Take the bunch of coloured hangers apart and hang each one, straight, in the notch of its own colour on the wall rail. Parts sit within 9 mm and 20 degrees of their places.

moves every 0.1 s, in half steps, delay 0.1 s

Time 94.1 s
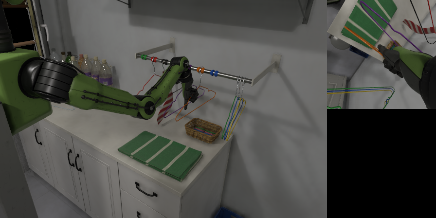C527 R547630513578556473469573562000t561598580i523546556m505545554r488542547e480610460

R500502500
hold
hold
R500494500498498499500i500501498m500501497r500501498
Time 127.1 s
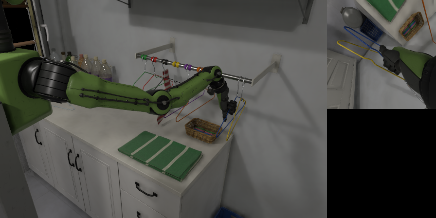C527 R587626483585538464487582555000t554600578i523549561m505549563r488547560e495598447

Ri500501497r499501497
R499502502i500501497m500501496r499501497
Ri500501497
R500500500499500502500i500501497m500501496r500501497
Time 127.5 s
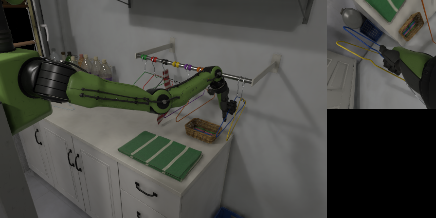C527 R587627483585539464486582555000t554600578i523548559m505548560r487546558e495597447

R500500500i500501497r500501497
Ri500501497m500501496r500501497
R499502502499500502500i500501497r500501497
Rm500501497
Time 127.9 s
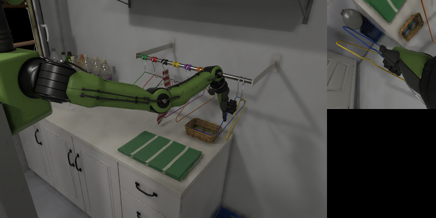C527 R587627483585540464485582555000t554600578i523547557m505547557r487545556e495596448

R500502500m500501497r500501497
Rm500501497
R500502500501500503500m500501497r500501497
Rm500502497
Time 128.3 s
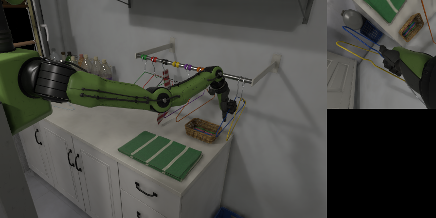C527 R587628483584540464484582555000t554600578i523546556m505545555r488544554e495596448

R499500502m500502497r500501497
R499500502500500500500
Rr500501497
hold
R499502502499500502500r500501497
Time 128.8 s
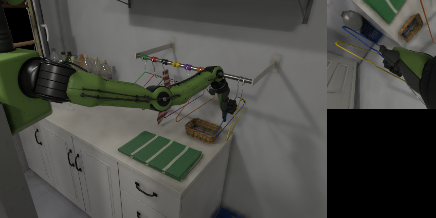C527 R587628483584541464483582555000t554600578i523546556m505545553r488543552e495595449

hold
Rr500501497
hold
Rr499501497
